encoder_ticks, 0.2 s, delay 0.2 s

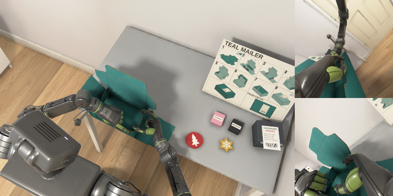R joints 16 57 -48 106 8 20 124, 429 -110 880, -1 100 -5, 100 1 8, 71, tips 17 4 125, 23 90 126, 6 91 125, -10 41 66, -22 39 59. L joints 32 26 -44 118 65 -68 -41, 377 -26 856, 24 -27 -93, 12 96 -24, 0, tips 33 -78 94, 29 -110 121, 6 -40 64, -10 -38 59, -22 -37 54. Torso joints 375. Base. Camera -74 -373 2136, 44 20 -88, 43 -90 1
2227,2691,1498,3254,2139,2276,3463,71,17,4,125,23,90,126,6,91,125,-10,41,66,-22,39,59,2412,2343,1548,3389,2792,1274,1586,0,33,-78,94,29,-110,121,6,-40,64,-10,-38,59,-22,-37,54,375,0,0,2048

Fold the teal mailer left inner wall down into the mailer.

2227,2689,1496,3251,2138,2275,3462,71,14,3,125,23,90,126,5,89,125,-10,40,65,-22,39,59,2350,2403,1577,3479,2779,1301,1620,0,33,-78,95,28,-110,121,6,-40,63,-10,-38,59,-22,-37,55,375,0,0,2048
